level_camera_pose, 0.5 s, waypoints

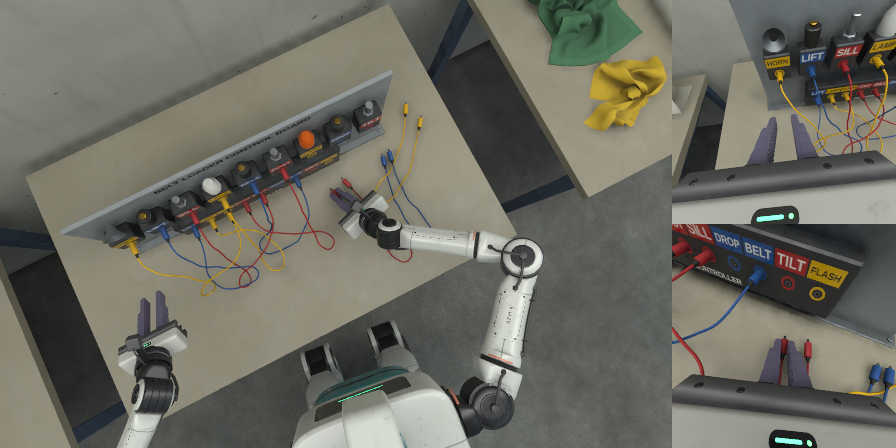R 5 1267 235, -49 71 51, 72 1 69, 12. L -419 1044 -54, -32 70 63, 89 0 46, 26. Base. Camera 1284, 0 99 12, 100 0 0
R501817309451571551572501569012 L395761237468570563589500546026 B500500500

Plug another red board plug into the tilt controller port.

R503805305454571553575500566000 L395761236
